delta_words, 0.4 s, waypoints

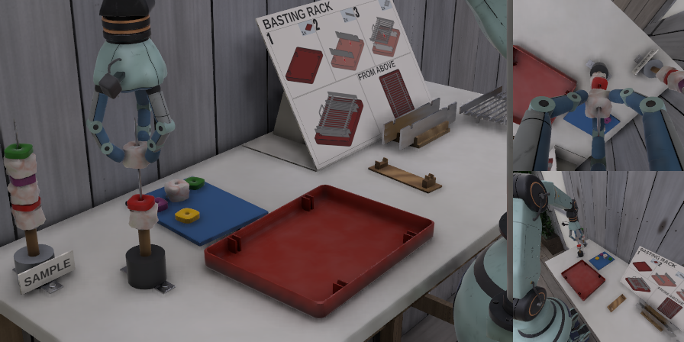R -164 412 983, 1 100 -1, -80 1 60, 34, tips 0 -25 146, 22 12 146, -22 12 146. Base. Camera 618, -1 41 91, 100 1 0

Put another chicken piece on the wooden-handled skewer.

R down 41 tipaway 0 close 15t500505498i492495497m506496497 B500500500
